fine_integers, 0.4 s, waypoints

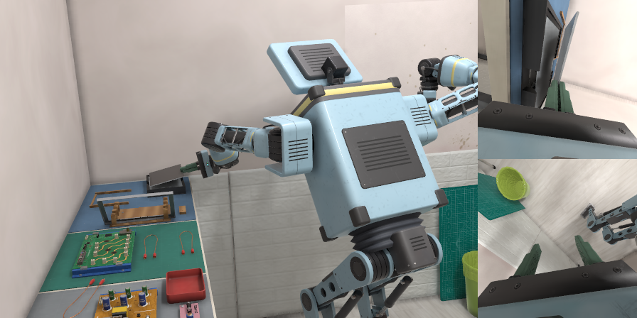R 198 -471 1027, -1 0 -100, -74 68 0, 67. L 674 426 853, 22 96 -18, 6 17 98, 2. Base. Camera -1377 1008 1411, 90 -37 -24, -39 -92 -6
19762,-47095,102713,12603,-28718,-10,6717,67444,42551,85265,2791,22972,19204,215,0,0,0

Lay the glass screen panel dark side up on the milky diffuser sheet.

19741,-47102,102713,12461,-28763,4,6717,67533,42557,83900,2826,22585,19716,46,24,-54,-1
